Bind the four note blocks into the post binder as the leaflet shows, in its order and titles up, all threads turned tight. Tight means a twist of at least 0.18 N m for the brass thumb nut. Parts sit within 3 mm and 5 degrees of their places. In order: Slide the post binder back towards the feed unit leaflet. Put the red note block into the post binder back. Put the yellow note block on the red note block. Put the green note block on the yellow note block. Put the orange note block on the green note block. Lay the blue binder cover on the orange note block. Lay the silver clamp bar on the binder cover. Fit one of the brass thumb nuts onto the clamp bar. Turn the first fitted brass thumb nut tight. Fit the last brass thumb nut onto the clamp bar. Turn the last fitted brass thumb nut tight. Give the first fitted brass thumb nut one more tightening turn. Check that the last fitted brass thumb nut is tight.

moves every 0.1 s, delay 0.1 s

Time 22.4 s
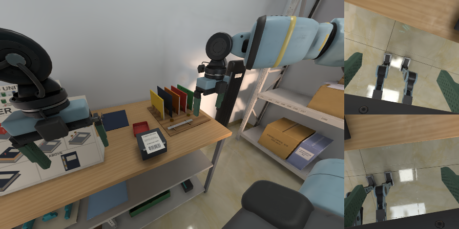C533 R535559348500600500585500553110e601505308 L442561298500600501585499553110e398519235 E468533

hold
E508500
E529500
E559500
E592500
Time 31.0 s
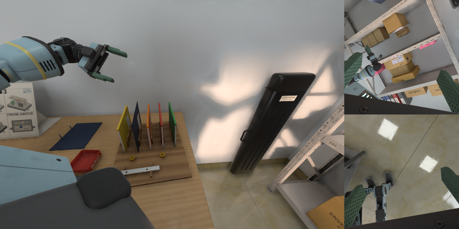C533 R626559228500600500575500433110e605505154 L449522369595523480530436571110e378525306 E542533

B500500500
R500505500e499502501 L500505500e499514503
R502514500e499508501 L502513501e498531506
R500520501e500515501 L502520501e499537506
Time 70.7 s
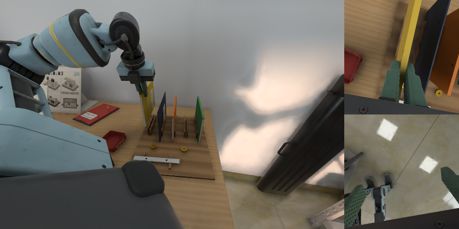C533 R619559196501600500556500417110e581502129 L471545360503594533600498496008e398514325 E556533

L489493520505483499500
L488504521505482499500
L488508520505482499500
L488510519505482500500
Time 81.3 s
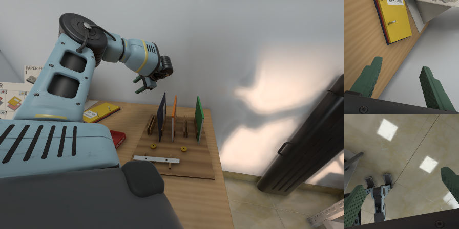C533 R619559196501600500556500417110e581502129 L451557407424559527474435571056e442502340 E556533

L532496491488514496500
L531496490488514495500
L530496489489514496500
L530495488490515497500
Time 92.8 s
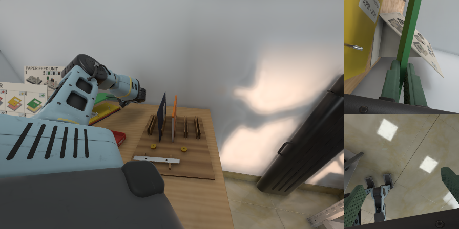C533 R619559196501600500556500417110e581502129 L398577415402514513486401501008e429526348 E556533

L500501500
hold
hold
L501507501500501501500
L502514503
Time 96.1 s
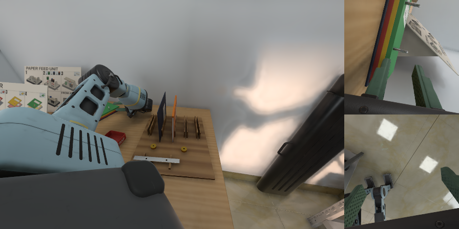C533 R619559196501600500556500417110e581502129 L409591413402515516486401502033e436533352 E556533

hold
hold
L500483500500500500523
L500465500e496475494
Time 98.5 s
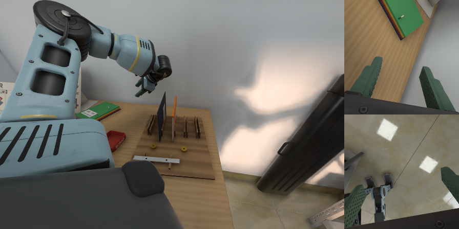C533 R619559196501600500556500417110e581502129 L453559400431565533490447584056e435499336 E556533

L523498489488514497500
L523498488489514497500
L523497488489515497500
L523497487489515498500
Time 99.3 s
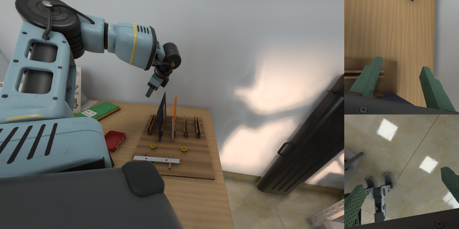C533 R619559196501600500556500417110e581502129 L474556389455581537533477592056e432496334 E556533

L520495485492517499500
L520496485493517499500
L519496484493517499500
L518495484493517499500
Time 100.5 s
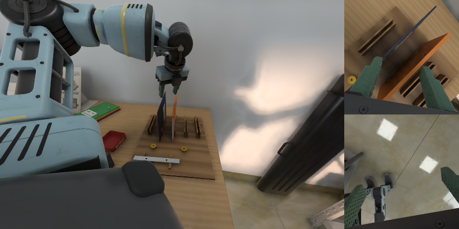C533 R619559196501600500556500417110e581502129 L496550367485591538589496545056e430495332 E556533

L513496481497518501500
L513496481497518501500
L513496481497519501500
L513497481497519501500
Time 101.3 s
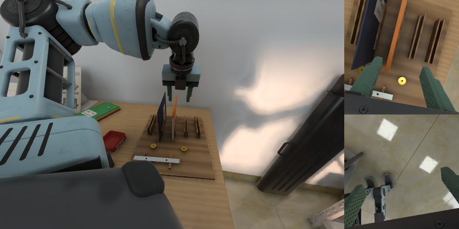C533 R619559196501600500556500417110e581502129 L508549351502594535600501493056e430495332 E556533

L501517498
L500505500
hold
hold
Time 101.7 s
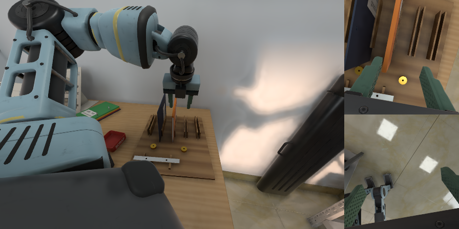C533 R619559196501600500556500417110e581502129 L508555350503594534600501491056e430497333 E556533

L494506507499499499480
L489513513497499498500
L487516515497499498500
L489517514498498499500e487522510
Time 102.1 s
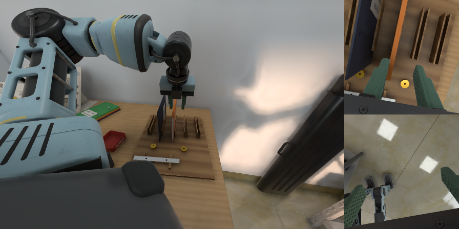C533 R619559196501600500556500417110e581502129 L504559355504595531600498492036e425503336 E556533

L493517508e492518509
L497517504499500500500e496510505
L499517501
L499515500
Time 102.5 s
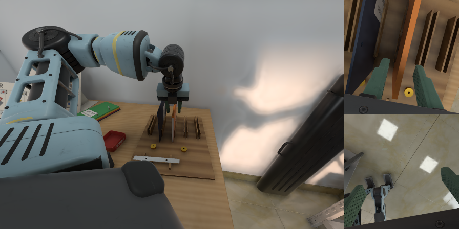C533 R619559196501600500556500417110e581502129 L502566357504595530600498493036e423508339 E556533

L500509500
hold
hold
hold
L500498500501500500500
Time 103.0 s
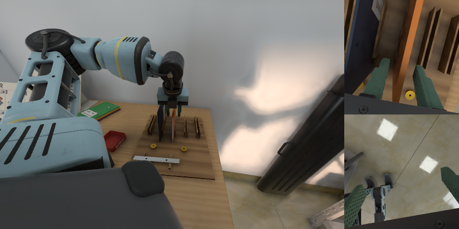C533 R619559196501600500556500417110e581502129 L502569357504595530600498493036e423509339 E556533

L500497499503500500500
L500497499504500500500
L500497500503501500500
L500499500502501500500
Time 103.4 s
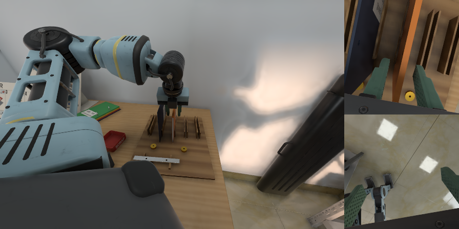C533 R619559196501600500556500417110e581502129 L502568357504594534600498493036e423508339 E556533

L500500500
hold
hold
L500500500500500500464
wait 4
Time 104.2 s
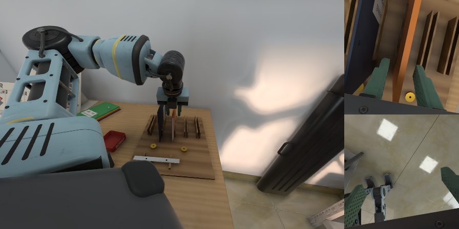C533 R619559196501600500556500417110e581502129 L502568357504594535600498492036e423508339 E556533

hold
hold
hold
hold
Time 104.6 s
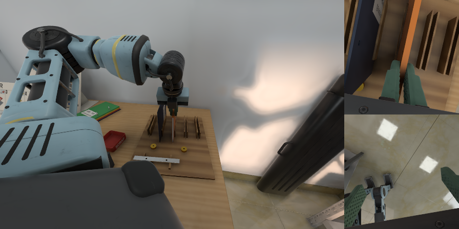C533 R619559196501600500556500417110e581502129 L502568357504594535600498492008e423508339 E556533

hold
L500491500
L500474500
L500458500
L500448500
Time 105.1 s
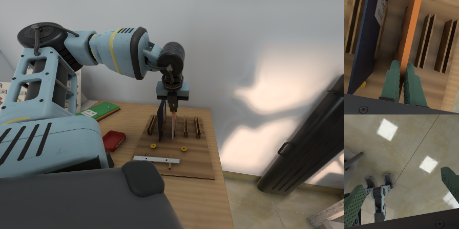C533 R619559196501600500556500417110e581502129 L502558357505594534600498492008e423505336 E556533

L501444501
L501444501
L501445500
L501444500501499500500
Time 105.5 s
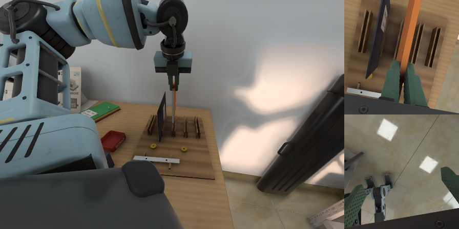C533 R619559196501600500556500417110e581502129 L502537357505594534600498492008e424498332 E556533

L500444501
L499445502502499500500
L495450505504496499500
L487460510508491498500
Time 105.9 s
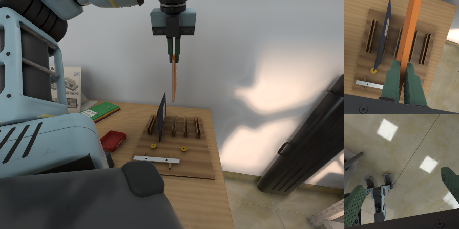C533 R619559196501600500556500417110e581502129 L501510358504593536600498495008e429487323 E556533

L481476515511488497500
L478496517513487496500
L476511517513486496500
L476517517513486496500e477516505
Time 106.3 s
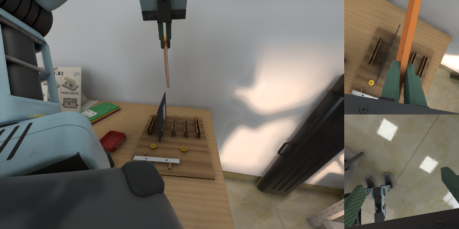C533 R619559196501600500556500417110e581502129 L492507364500585552599492514008e422488321 E556533

L476517516513486496500
L476517516512486496500
L476517515512486496500
L477517515512486496500e483509497
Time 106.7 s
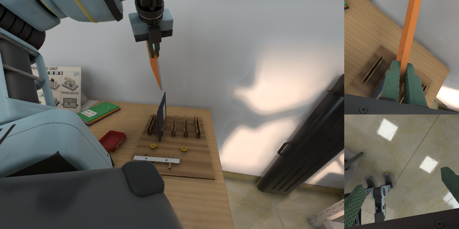C533 R619559196501600500556500417110e581502129 L481515372492574566593481533008e413495323 E556533

L476517515512486496500e484504492
L475517514513486496500
L475517514513486496500
L476517515512486497500
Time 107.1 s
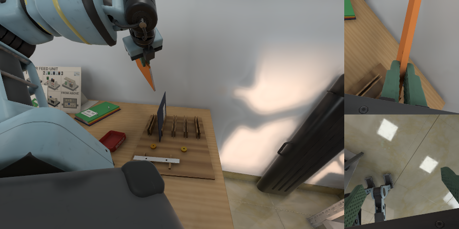C533 R619559196501600500556500417110e581502129 L472522378482563575584470546008e408497321 E556533

L476517515512486497500e493504498
L476517514513486496500e495496492
L475516513513487496500e496498494
L475516513512487496500
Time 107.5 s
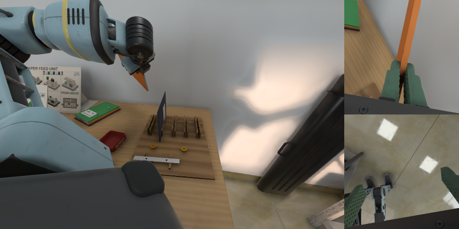C533 R619559196501600500556500417110e581502129 L459530385467549581569454556008e404500320 E556533

L475517513512486496500
L475518513512485497500
L476517513512486497500e508495502
L476517513513486496500e510493503
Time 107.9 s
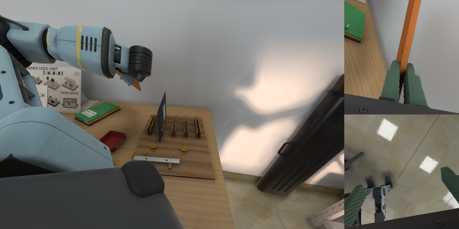C533 R619559196501600500556500417110e581502129 L450538390453539579554442561008e404502322 E556533

L475516512513486496500e511496506
L475518512512486497500e513497508
L475518512512486497500e515497509
L476517512513486496500e516499511
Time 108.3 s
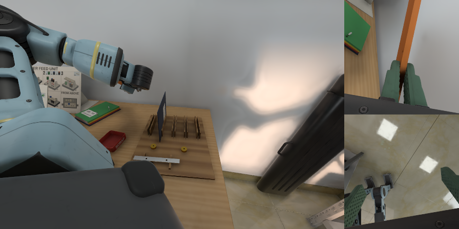C533 R619559196501600500556500417110e581502129 L437547397436526572535426558008e410499325 E556533

L476517512513486496500e516502513
L476518511512486497500e519502514
L476518511512486497500e522501514
L476518511512487497500e523503515
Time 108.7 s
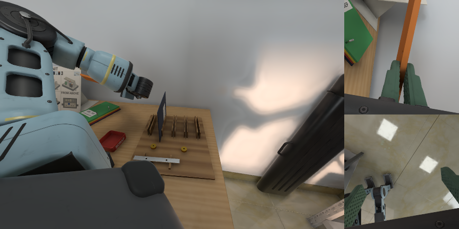C533 R619559196501600500556500417110e581502129 L428554401424519562520416550008e416500329 E556533

L476518511512487497500e517510516
L476518511512486497500e511517517
L476519511512486496500e512518517
L477519511513486497500e509521516
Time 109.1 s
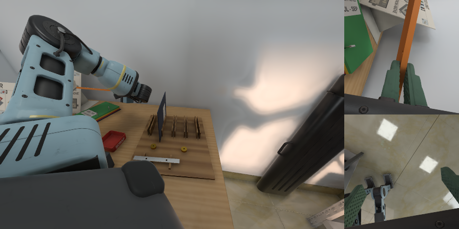C533 R619559196501600500556500417110e581502129 L415563407412513545504406535008e424506338 E556533

L478518511513487497500e503527516
L477519511512487497500e506524514
L477519511512487497500e509524514
L479519510511487497500e506527513
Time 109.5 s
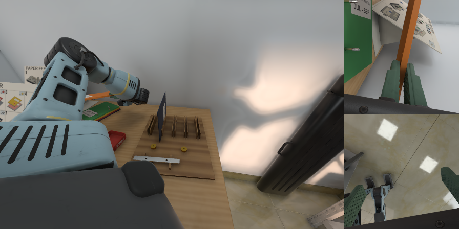C533 R619559196501600500556500417110e581502129 L406571411405511530494402518008e426515343 E556533

L481517509510488497500
L484513507508491498500
L490508504505494499500
L496503502
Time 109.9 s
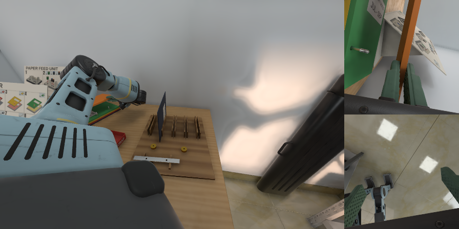C533 R619559196501600500556500417110e581502129 L398578414402513515488401503008e428526348 E556533

hold
hold
hold
hold
L501506502500500501500
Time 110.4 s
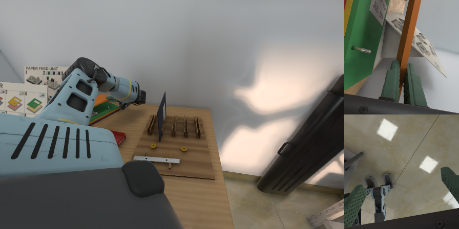C533 R619559196501600500556500417110e581502129 L398578415402513514487401502008e428527348 E556533

L501514504501500502500
L501518505
L501517505
L501514504
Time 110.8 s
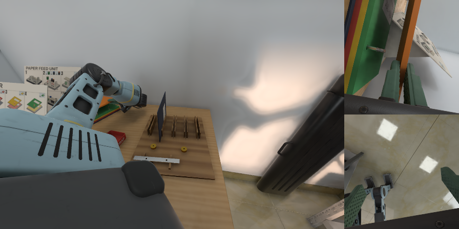C533 R619559196501600500556500417110e581502129 L398584416402511514489401501008e430532350 E556533

L501511502
L501508501
L500505500
L499503500
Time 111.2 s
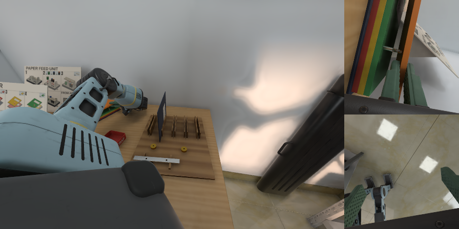C533 R619559196501600500556500417110e581502129 L399589417402512514488401501008e433536351 E556533

L498502500
L498503500
L498504501
L498503501500501501500
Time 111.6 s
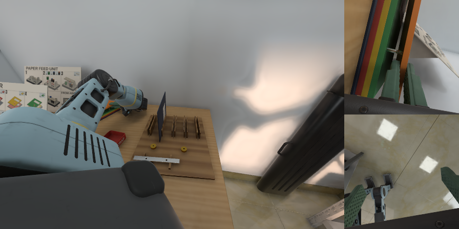C533 R619559196501600500556500417110e581502129 L398590417402511513489401501008e434537352 E556533

L499501502
hold
hold
hold
L499501501500501500516
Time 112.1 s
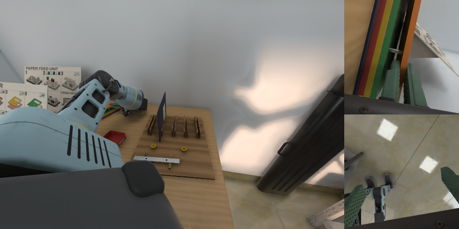C533 R619559196501600500556500417110e581502129 L398591418402511514489401501008e434538352 E556533

hold
hold
L500500500
L503500498
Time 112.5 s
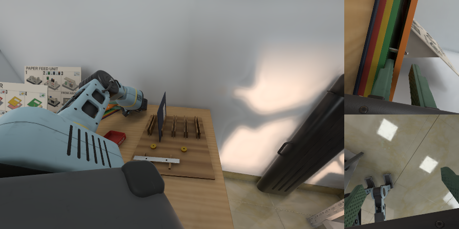C533 R619559196501600500556500417110e581502129 L398591418402511514489401501024e434538352 E556533

L510499494
L515499492
L517499491
L517499491
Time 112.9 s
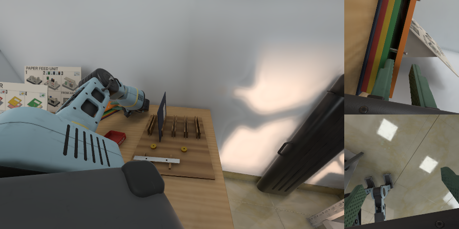C533 R619559196501600500556500417110e581502129 L402591415402511515489401501024e435536352 E556533

L516498491
L512498493
hold
hold
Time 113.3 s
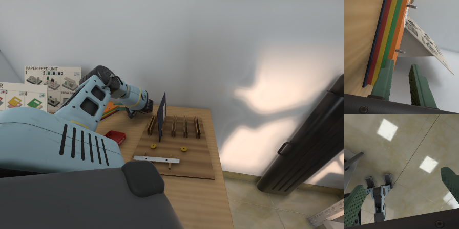C533 R619559196501600500556500417110e581502129 L408590412402511515489401501024e436534352 E556533

hold
hold
L500484500500500500532e498489498
L500466500e503472495
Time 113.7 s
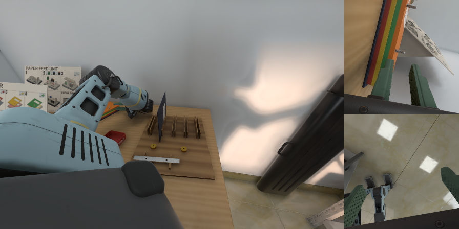C533 R619559196501600500556500417110e581502129 L408588412402511514489401501030e436532351 E556533

L501453499e504462491
L502448499499500500500e501462488
L506449499495501498500e505459485
L512453497492503497500e505460483
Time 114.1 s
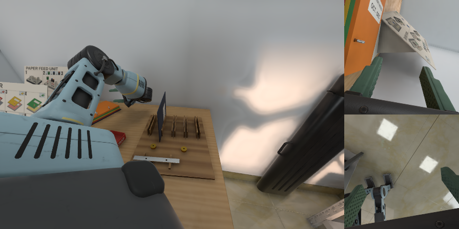C533 R619559196501600500556500417110e581502129 L409566412402513515487401505056e438515346 E556533

L518467496489506495500e501468484
L520484495486507494500
L522496495484507494500
L523502495484507493500
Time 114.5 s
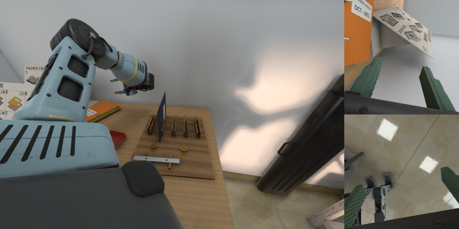C533 R619559196501600500556500417110e581502129 L417557410405523521482404522056e437505341 E556533

L522505495485507493500
L522504494485507493500
L523504493485508494500
L523504493485509494500
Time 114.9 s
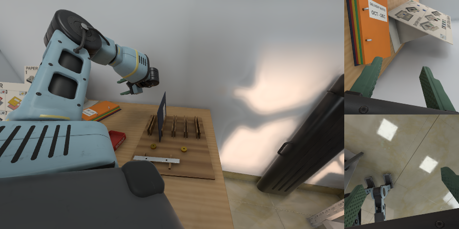C533 R619559196501600500556500417110e581502129 L428559407412540525476416549056e437501338 E556533

L522503493485509494500
L522502492485510494500
L522502491486510494500
L522501491486511495500
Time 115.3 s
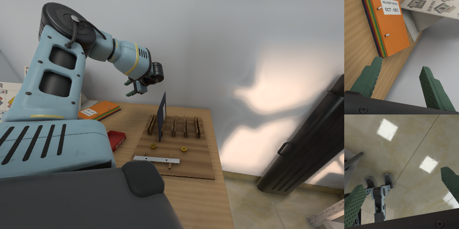C533 R619559196501600500556500417110e581502129 L437560404419552528478430568056e436499337 E556533

L521501491487512495500
L521500491487512495500
L521500490487512496500
L521500490488513496500
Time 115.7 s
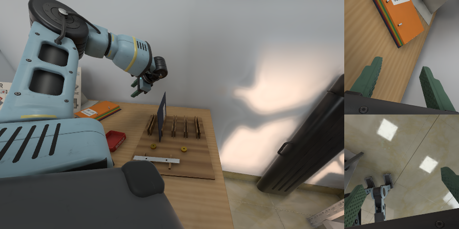C533 R619559196501600500556500417110e581502129 L448560400430564530489448585056e433497335 E556533

L521499490488514496500
L520498488488514497500
L519498488489514497500
L519498488490514497500
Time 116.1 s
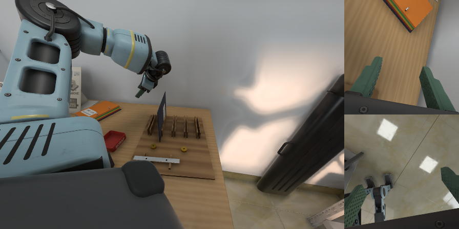C533 R619559196501600500556500417110e581502129 L456559395439572532504462592056e431496333 E556533

L519497488490515497500
L518497487490516498500
L518497486491516498500
L517497486491516498500
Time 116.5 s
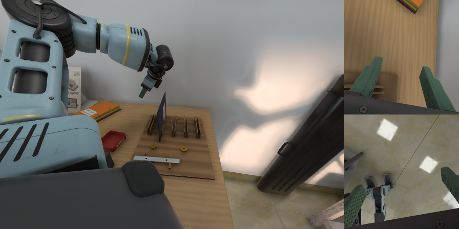C533 R619559196501600500556500417110e581502129 L465558389451580535528477593056e428496332 E556533

L517496486491516498500
L516497485492516498500
L516497485493517498500
L515497485493517499500
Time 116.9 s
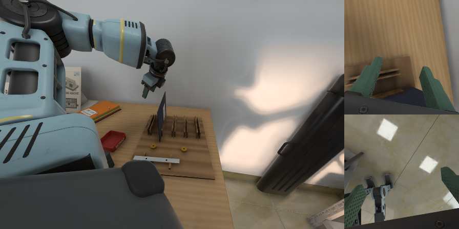C533 R619559196501600500556500417110e581502129 L471556383461585536548485586056e425496331 E556533

L515496484493517499500
L514496483494517500500
L513496483495517500500
L513497483495518500500
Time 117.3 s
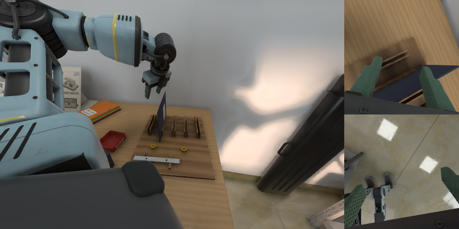C533 R619559196501600500556500417110e581502129 L478554375473589537572493569056e421497330 E556533

L513497483495518500500
L512497483495518500500
L511497483496518500500
L511497482496518500500
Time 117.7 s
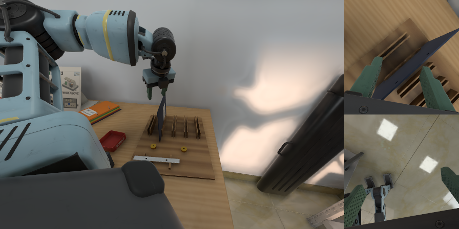C533 R619559196501600500556500417110e581502129 L484553368483591538588497547056e418498329 E556533

L511498481496518500500
L510498482497518501500
L510497482498518501500
L510498481497518500500
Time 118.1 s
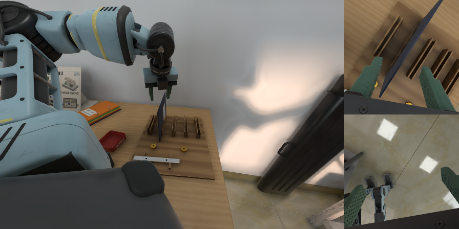C533 R619559196501600500556500417110e581502129 L489551359493593537598499521056e416500329 E556533

L509498481497518500500
L508498482498517501500
L508498485498514501500
L506499489498510500500
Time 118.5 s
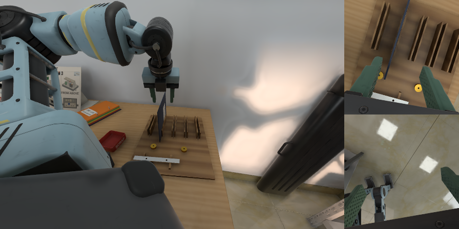C533 R619559196501600500556500417110e581502129 L492550352501594535600500496056e415501330 E556533

L503500494499505500500
hold
hold
L494505507500500499480
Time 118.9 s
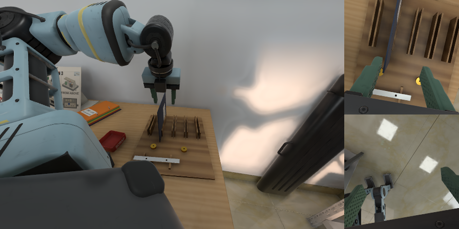C533 R619559196501600500556500417110e581502129 L493550350503594534600500491056e415502330 E556533

L488511513499500499500
L486515514
L489516511500499499500
L494517506
